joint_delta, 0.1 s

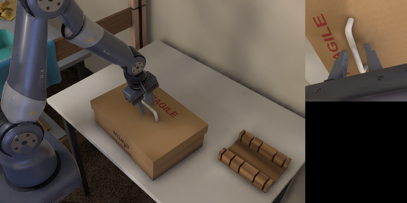R joints 9 29 108 3 28 84, 470 -61 147, 26 -2 -97, -96 8 -26, 35. Torso joints 480. Base. Camera -87 -653 914, 52 52 -68, 71 -70 0

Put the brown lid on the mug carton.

R500456501497543504540
